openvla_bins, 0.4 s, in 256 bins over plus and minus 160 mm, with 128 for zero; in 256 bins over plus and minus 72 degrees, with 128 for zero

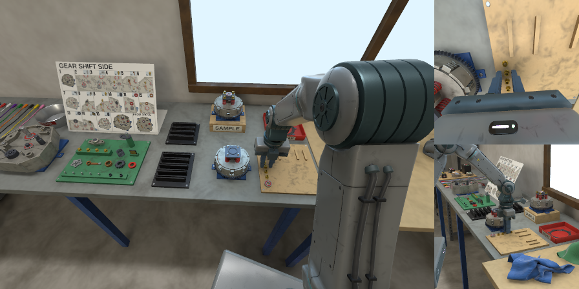R 187 74 739, 0 69 72, 100 5 -4, 21. Base. Head 21 46. Camera 617, 0 -69 -72

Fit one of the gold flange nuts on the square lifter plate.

128 131 131 128 128 128 48 128 128 128 128 128
